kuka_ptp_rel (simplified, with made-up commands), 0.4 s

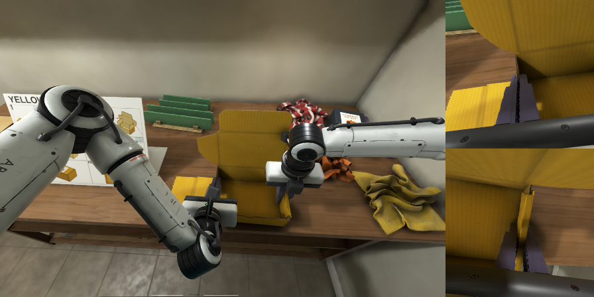R joints 88 43 -108 117 79 -78 81, 379 -186 31, 0 -8 -100, -10 -99 8, 10. L joints 87 1 -134 123 16 -98 139, 426 20 54, 85 -8 -52, -8 -100 2, 2. Torso joints 379. Base. Head 0 49. Camera 148 0 536, 66 0 -75, 0 -100 0

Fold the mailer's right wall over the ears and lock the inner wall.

R: PTP_REL {A1 0.16, A2 -4.00, A3 -0.69, A4 -2.10, A5 0.49, A6 -3.78, A7 1.67}
R: GRIP(35.5)
L: GRIP(0.0)
